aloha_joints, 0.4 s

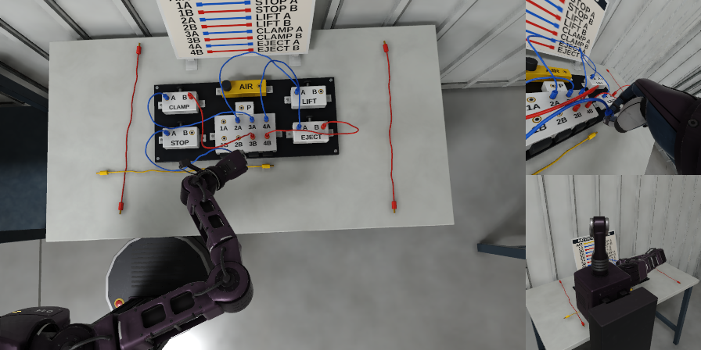R joints 73 75 -102 103 20 -69 114, 482 -461 1045, 21 -18 -96, 53 -80 27, 2, tips 13 30 104, 13 50 105, 5 38 53, -8 36 47, -18 35 43. Torso joints 841. Base. Camera 316 -534 2113, 11 0 -99, -4 -100 -1
[1.269, 1.302, -1.785, 1.790, 0.353, -1.203, 1.990, 0.02, 0.013, 0.030, 0.104, 0.013, 0.050, 0.105, 0.005, 0.038, 0.053, -0.008, 0.036, 0.047, -0.018, 0.035, 0.043, 0.841, 0.000, 0.000, 0.000]

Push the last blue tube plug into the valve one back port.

[1.186, 1.052, -1.611, 1.506, 0.377, -1.164, 2.478, 0.00, 0.016, 0.053, 0.094, 0.018, 0.027, 0.094, 0.005, 0.037, 0.053, -0.009, 0.035, 0.047, -0.017, 0.034, 0.043, 0.841, 0.000, 0.000, 0.000]
